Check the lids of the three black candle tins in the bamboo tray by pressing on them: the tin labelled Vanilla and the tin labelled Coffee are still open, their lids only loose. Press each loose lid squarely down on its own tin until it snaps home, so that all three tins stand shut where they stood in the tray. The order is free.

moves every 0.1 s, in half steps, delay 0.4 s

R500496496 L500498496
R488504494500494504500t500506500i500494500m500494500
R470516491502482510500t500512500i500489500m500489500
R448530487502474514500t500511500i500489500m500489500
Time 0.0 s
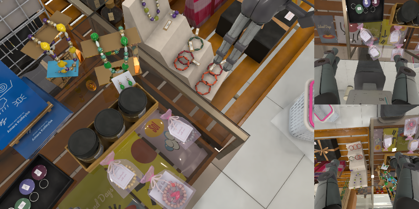C570 R544615329501600500432500427126t500425646i512574647m488574647e619563271 L453628236500600500568500574126t500575645i512426647m488426647e427584147

R434540484502468518500t500509499i500490499m500490499
R424546484502466520500t500507500i500489500m500489500
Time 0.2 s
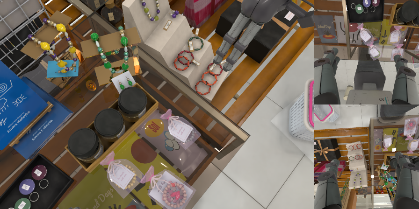C570 R544615329500600499432500427126t500425646i512573647m488573647e619563271 L453628236500600500568500574126t500575645i512426647m488426647e427584147

R424546484502466520500t500506500i500489500m500489500
R424548482502468520500t500506500i500495500m500495500
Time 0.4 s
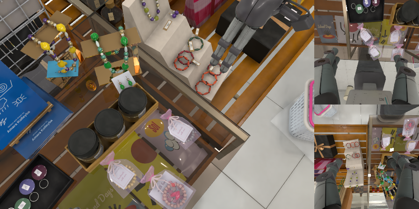C570 R540618328496600500438497421114t500434646i512565647m488565647e619564272 L453628236500600500568500574126t500575645i512426647m488426647e427584147

R422550482504466520500t500506500i500496500m500496500
R424550482504466520500t500501500i500496500m500496500
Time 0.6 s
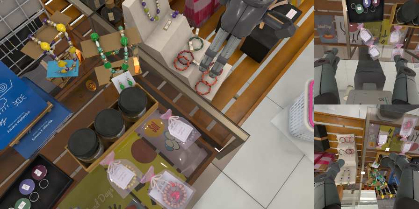C570 R532623327490599499449494414103t500439646i512559647m488559647e618566275 L453628236500600500568500574126t500575645i512426647m488426647e427584147

R424548484501466522500t500516501i500483500m500483500
R424550484501466522500t500501500i500499500m500499500
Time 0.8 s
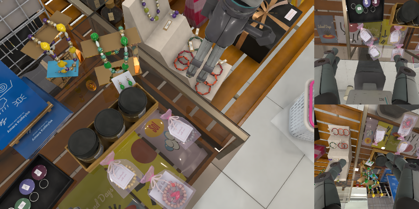C570 R524628325483599498460491409093t500442646i512553647m488553647e616569278 L453628236500600499568500574126t500575645i512426647m488426647e427584147

R426552486502466520500t500508500i500496500m500496500
R428554484502466520500t500495499i500508500m500508500
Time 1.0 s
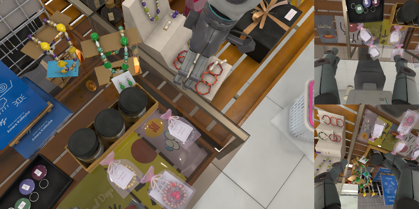C570 R516634324477597496472490405088t500446646i512551647m488551647e614572281 L453628236500600500568500573126t500575645i512426647m488426647e427584147

R432556486502466520500t500497499
R444552489502470520500
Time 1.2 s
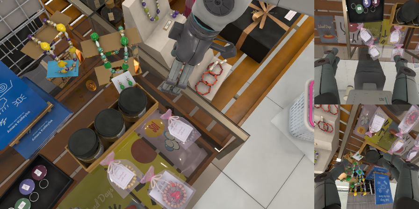C570 R507639322470595493485488402074t500452647i512543647m488543647e611574284 L453628236500600500568500574126t500575645i512426647m488426647e427584147

R460546491502474518500
R480528494502482512500
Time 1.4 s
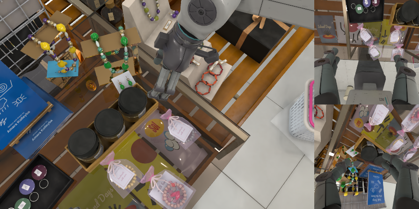C570 R499646321465593489498488401075t500452646i512545647m488545647e607578288 L453628236500600500568500574126t500575645i512426647m488426647e427584147

R494508496502492506500
R500498496
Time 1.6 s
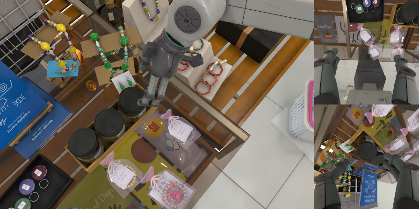C570 R492652320460591485511488401082t500449646i512549647m488549647e603581291 L452628236500600500568500574126t500575645i512426647m488426647e427584147

hold
hold
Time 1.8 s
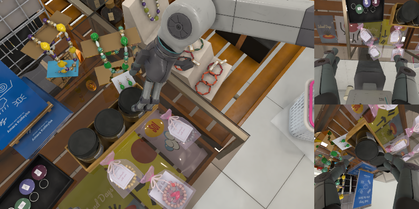C570 R488656319457588481520489403084t500449645i512550647m488550647e601586293 L452628236500600499568500574126t500575645i512426647m488426647e427584147

hold
hold
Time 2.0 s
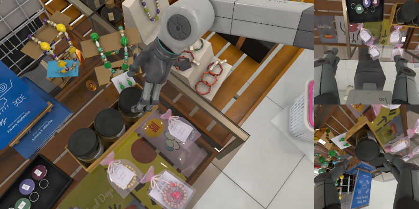C570 R488657319456588481523490403084t500449645i512550647m488550647e600587294 L453628236500600499568500573126t500575645i512426647m488426647e427584147

R500494494
hold
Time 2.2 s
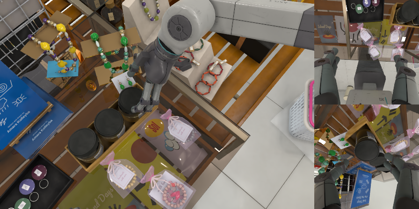C570 R488657319456588481522490403084t500449645i512550647m488550647e601587294 L453628236500600500568500573126t500575645i512426647m488426647e427584147

hold
hold
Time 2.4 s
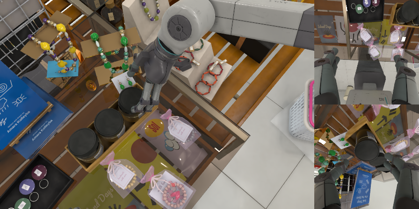C570 R488657319456588481522490403084t500449645i512550647m488550647e601587294 L453628236500600500568500574126t500575645i512426647m488426647e427584147

hold
R498522496
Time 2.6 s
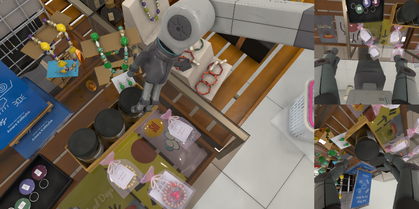C570 R488657319456588481522490403084t500449645i512550647m488550647e601587294 L453628236500600499568500574126t500575645i512426647m488426647e427584147

R494544494
R494548492
R494532492
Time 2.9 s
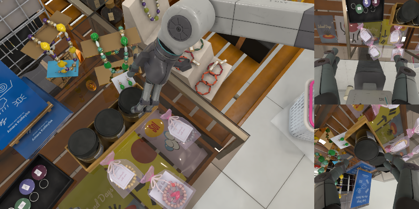C570 R488657319456588481522490403084t500449645i512550647m488550647e601587294 L453628236500600500568500573126t500575645i512426647m488426647e427584147

R496518492
R498508494
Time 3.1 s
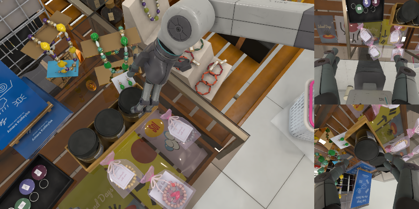C570 R488658319456588481522490403084t500449645i512550647m488550647e600587294 L453628236500600500568500574126t500575645i512426647m488426647e427584147

R500502496
hold
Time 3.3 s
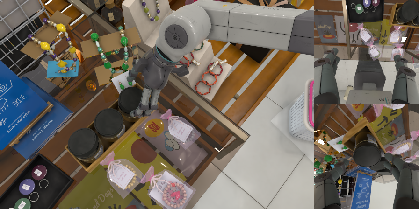C570 R487664318456588481522490403084t500449645i512550647m488550647e599589295 L453628236500600500568500574126t500575645i512426647m488426647e427584147

hold
Rt500505500i500498500m500498500
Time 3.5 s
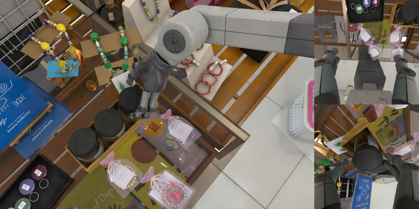C570 R487667318456588481522490403084t500449645i512550647m488550647e598589296 L453628236500600499568500573126t500575645i512426647m488426647e427584147

Rt500507500i500496500m500496500
hold
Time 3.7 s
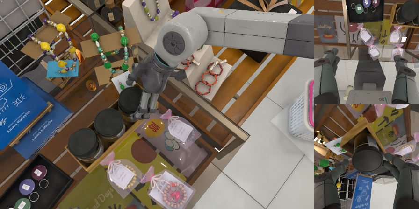C570 R487667318456588481522490403084t500449645i512550647m488550647e598590296 L453628236500600500568500573126t500575645i512426647m488426647e427584147

Rt500503500i500496500m500496500
Ri500496500m500496500
Ri500496500m500496500
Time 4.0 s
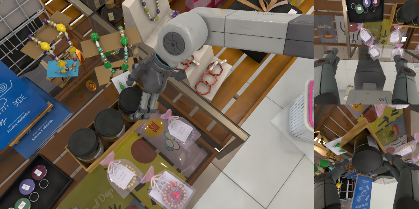C570 R487667318456588481522490403081t500451645i512549647m488549647e598590296 L453628236500600500568500574126t500575645i512426647m488426647e427584147

Rt500497500i500496500m500501500
Rt500501500i500499500m500499500
Rt500505500i500497500m500497500
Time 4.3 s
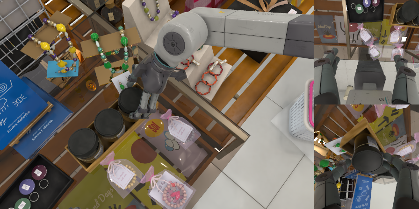C570 R487667318456588481522490403074t500455645i512546647m488547647e598590296 L453628236500600500568500574126t500575645i512426647m488426647e427584147

Rt500506500i500496500m500495500
Rt500507500i500494500m500494500
